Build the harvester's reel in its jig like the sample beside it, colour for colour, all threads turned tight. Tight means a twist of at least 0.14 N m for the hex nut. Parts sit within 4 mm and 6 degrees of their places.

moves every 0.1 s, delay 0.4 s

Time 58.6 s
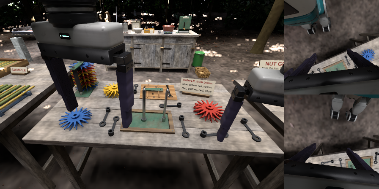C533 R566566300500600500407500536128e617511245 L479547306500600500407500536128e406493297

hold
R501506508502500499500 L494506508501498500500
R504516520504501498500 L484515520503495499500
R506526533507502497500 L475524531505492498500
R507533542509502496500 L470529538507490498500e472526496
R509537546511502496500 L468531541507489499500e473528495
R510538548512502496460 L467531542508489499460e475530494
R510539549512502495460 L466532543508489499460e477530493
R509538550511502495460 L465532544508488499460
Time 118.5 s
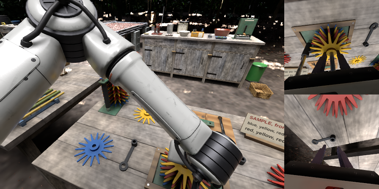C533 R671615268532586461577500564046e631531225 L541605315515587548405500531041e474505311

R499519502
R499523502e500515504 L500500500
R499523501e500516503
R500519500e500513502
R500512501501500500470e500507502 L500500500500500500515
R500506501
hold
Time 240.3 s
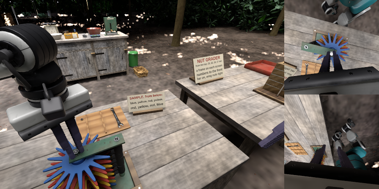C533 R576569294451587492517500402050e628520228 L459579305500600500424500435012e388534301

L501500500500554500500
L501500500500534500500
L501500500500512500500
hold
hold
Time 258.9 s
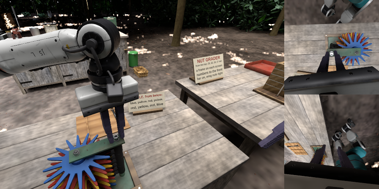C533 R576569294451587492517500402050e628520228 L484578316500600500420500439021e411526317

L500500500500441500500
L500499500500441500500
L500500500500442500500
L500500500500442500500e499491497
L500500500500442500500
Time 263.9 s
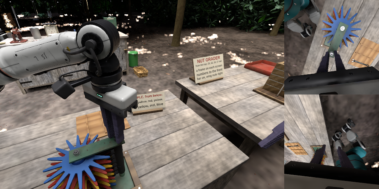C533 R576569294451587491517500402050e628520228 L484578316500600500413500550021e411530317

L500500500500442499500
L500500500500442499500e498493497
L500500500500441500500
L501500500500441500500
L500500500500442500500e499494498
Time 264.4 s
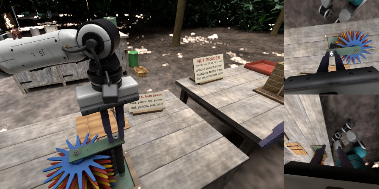C533 R576569294451587492517500402050e628520228 L484578316500600500416500446021e411526317

L500500500500442500500
L500500500500441500500e498492497
L500500500500441500500
L500499500500442500500
L500500500500442500500e498492497
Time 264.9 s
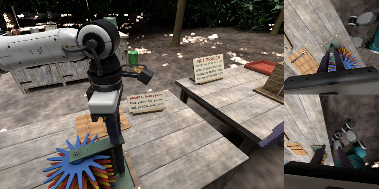C533 R576569294451587491517500402050e628520228 L484578316500600500510500401021e410523315

L500500500500442500500
L500500500500444500500
L500500500500455500500
L500500500500469500479
L500500500500484500500
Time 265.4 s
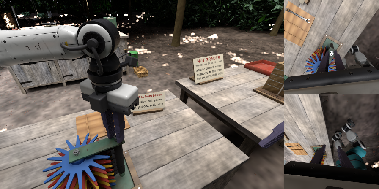C533 R576569294451587492517500402050e628520228 L484578316500600500594500465021e409519314

hold
L500500500500499500500
hold
hold
L500500500500505500500
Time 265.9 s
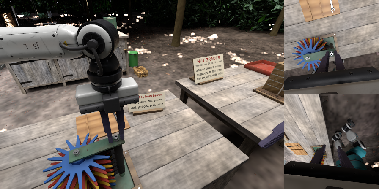C533 R576569294451587491517500402050e628520228 L484578316500600500594500535021e409517313

L500500500500525500500e501500500
L500500500500546500500
L500500500500555500500
L500500500500557500500
L501500500500558500500e500504502
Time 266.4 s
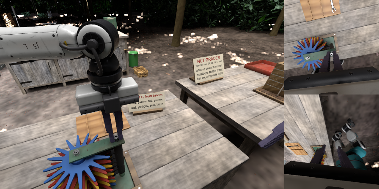C533 R576569294451587492517500402050e628520228 L484578316500600500594500534012e409517313

L501500500500558500500
L501500500500558499500
L501500500500558499500
L501500500500558500500
L501500500500558500500e501505502
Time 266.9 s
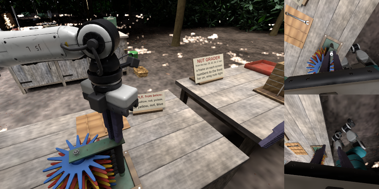C533 R576569294451587492517500402050e628520228 L484578316500600500580500440012e410520314

L501500500500557500500
L501500500500557500500
L501500500499558500500
L501500500499558500500e499504501
L501500500500558500500
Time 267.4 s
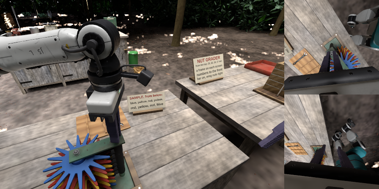C533 R576569294451587492517500402050e628520228 L484578316500600500494500400012e410524316

L501500500500558500500
L501500500499558500500
L500500500500557500500
L500500500500557500500e500505501
L500500500500558500500
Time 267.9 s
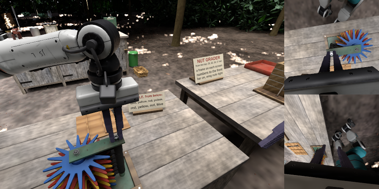C533 R576569294451587492517500402050e628520228 L484578316500600500405500470012e411527317

L500500500500558500500
L500500500500555500500e501504501
L500500500500543500500
L500500500500528500500
L500500500500514500500
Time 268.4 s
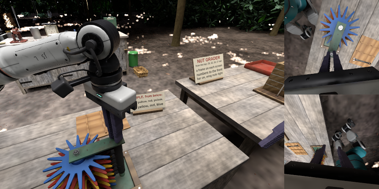C533 R576569294451587492517500402050e628520228 L484578316500600500422500563012e411531318

hold
hold
L500500500500500500510
L500500500500500500509
hold
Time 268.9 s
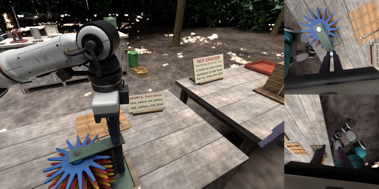C533 R576569294451587492517500402050e628520228 L484579316500600500490500599012e412533318

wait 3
L500500500500496500500
L500500500500475500500
L500500500500453500500
L500500500500444500500e498492498
L500500500500442500500
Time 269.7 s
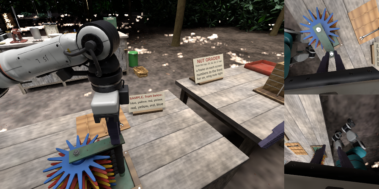C533 R576569294451587492517500402050e628520228 L484579316500600500490500600021e412533318

L500499500500441500500
L500500500500441500500
L500500500500441500500e496491497
L500500500500442499500
L500500500500442499500
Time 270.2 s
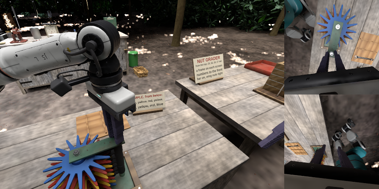C533 R576569294451587492517500402050e628520228 L484579316500600500422500562021e411530318

L500500500500441500500
L500500500500441500500
L500500500500442500500e497491497
L500500500500442500500
L500499500500442500500
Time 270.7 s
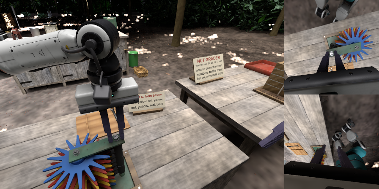C533 R576568294451587492517500402050e628520228 L484578316500600500409500457021e410527317

L500500500500442500500
L500500500500441499500
L500500500500441499500e498491496
L500500500500442500500
L500500500500442500500
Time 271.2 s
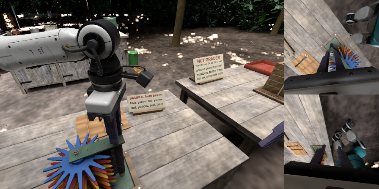C533 R576569294451587492517500402050e628520228 L484578316500600500497500400021e410523316

L500500500500441500500
L500500500500441500500e500491497
L500500499500443500500
L500500500500447500500
L500500500500453500479
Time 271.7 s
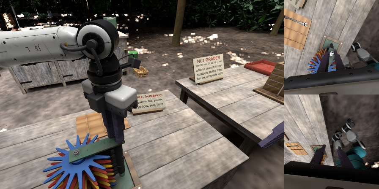C533 R576569294451587492517500402050e628520228 L484578316500600500588500453021e409520314

L500500500500472500500
L500500500500491500500
hold
hold
hold
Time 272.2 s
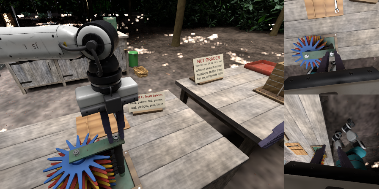C533 R576569294451587491517500402050e628520228 L484578316500600500586500551021e409516313

L500500500500504500500
L500500500500524500500e501500500
L500500500500546500500
L500500500500556500500
L500500500500558500500
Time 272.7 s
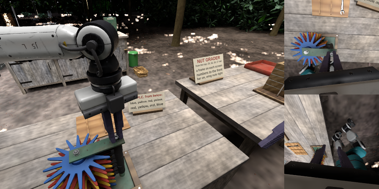C533 R576569294451587492517500402050e628520228 L484578316500600500581500558012e409516313

L500500500500559500500e502507503
L500500500500559500500
L500500500500559500500
L500500500500558500500e502505502
L501500500500558500500
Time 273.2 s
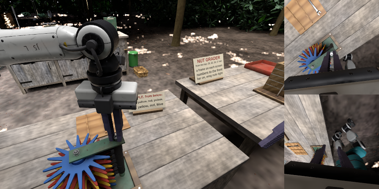C533 R576569294451587492517500402050e628520228 L484578316500600500600500493012e409519314

L501500500500559500500
L501500500500559500500
L501500500500558500500e501505502
L500500500500558500500
L500500500500559500500
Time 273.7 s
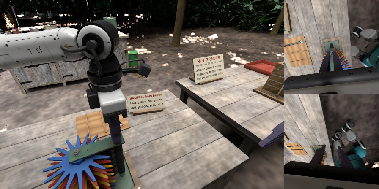C533 R576569294451587492517500402050e628520228 L484578316500600500528500404012e410522315

L501500500500559500500e501506502
L501500500500558500500
L501500500500558500500
L500500500500559500500e501505501
L500500500500559500500
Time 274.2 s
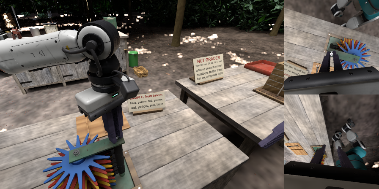C533 R576569294451587492517500402050e628520228 L484579316500600500434500425012e410526317

L500500500500554500500
L500500500500534500500
L500500500500512500500
hold
hold
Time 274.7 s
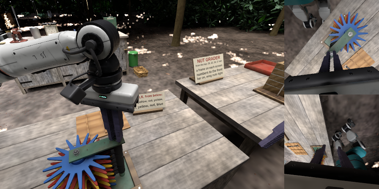C533 R576569294451587492517500402050e628520228 L484578316500600500407500536012e411529317

L500500500500500500510
L500500500500500500509
hold
hold
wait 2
L500500500500487500500
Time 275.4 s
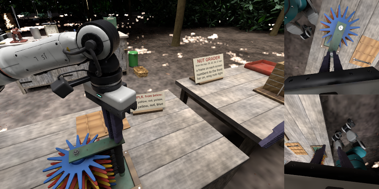C533 R576568294451587492517500402050e628520228 L484578316500600500422500562012e411531318

L500500500500463500500e498492498
L500500500500447500500
L500500499500442500500
L500500499499441500500
L500500500500441500500
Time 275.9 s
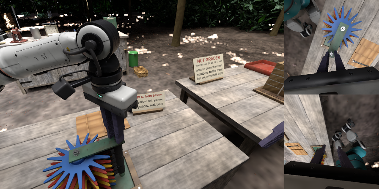C533 R576568294451587492517500402050e628520228 L484578316500600500413500549021e411531318

L500500501500442500500e497491497
L500500500500442500500
L500499500500441500500
L501500500500441500500
L500500500500442500500
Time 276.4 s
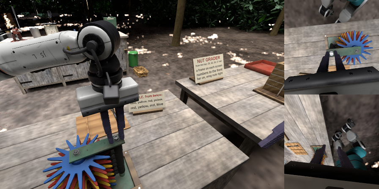C533 R576569294451587491517500402050e628520228 L484579316499600500416500445021e411527317

L500500500501442500500e497492497
L500500500501442500500
L500500500500442500500
L500500500500441500500e498492497
L500500500500441500500
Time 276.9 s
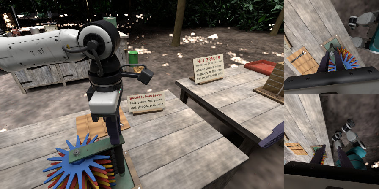C533 R576569294451587492517500402050e628520228 L484579316500600500512500401021e410524316

L500500499500442500500
L500500500500442500500
L500500500500449500500e498491496
L500500500500461500500
L500499500500476500479
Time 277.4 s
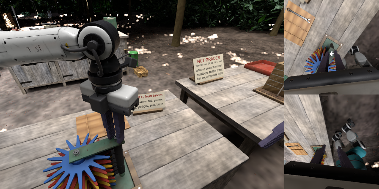C533 R576569294451587492517500402050e628520228 L484579316500600500590500456021e409520314

hold
hold
hold
hold
hold
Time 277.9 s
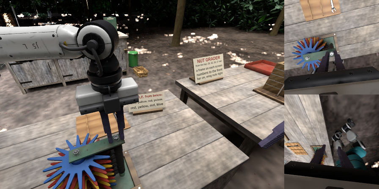C533 R576569294451587492517500402050e628520228 L484578316500600500593500537021e409516313

L500500500500513500500
L500500500500536500500
L500500500500552500500
L500500500500557500500
L500500500500558500500e501505502
L500500500500558500500
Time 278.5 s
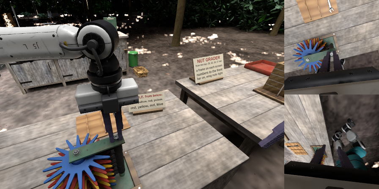C533 R576569294451587492517500402050e628520228 L484578316500600500598500522012e409517313

L501501500500558500500
L501501500500558499500
L501501500500557499500e500505501
L501501500500557500500
L501501500500558500500
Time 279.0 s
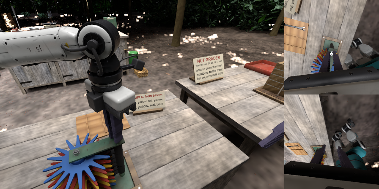C533 R576569294451587492517500402050e628520228 L484578316500600500573500432012e409520315

L501501500500558500500
L501501500499558500500e501505502
L501501500499558500500
L501501500500558500500
L501501500500558499500
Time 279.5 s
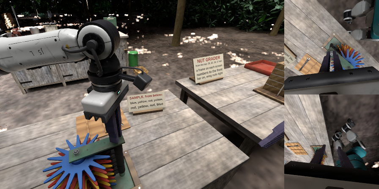C533 R576568294451587492517500402050e628520228 L484578316500600500463500407012e410524316

L501501500499558499500e500506501
L500500500500558500500
L500500500500558500500
L500500500500558500500
L500500500500557500500e502503501
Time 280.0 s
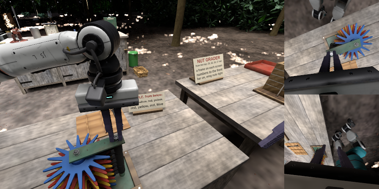C533 R576569294451587492517500402050e628520228 L484579316500600500402500480012e411528317

L500500500500557500500
L500500500500550500500
L500500500500536500500
L500500500500520500500
L500500500500508500500
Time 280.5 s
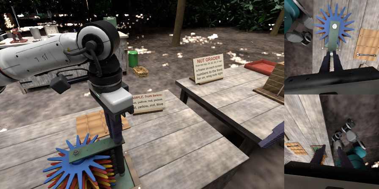C533 R576569294451587491517500402050e628520228 L484579316500600500446500584012e411531318

hold
hold
L500500500500500500510
L500500500500500500509
hold
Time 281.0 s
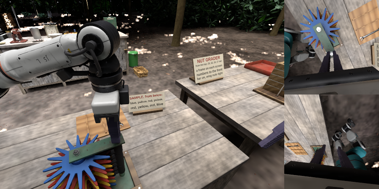C533 R576569294451587492517500402050e628520228 L484579316500600500490500599012e412533318

hold
L500500500500496500500
L500500500500475500500
L500500500500453500500e498492498
L500500500500444500500
L500500500500442500500
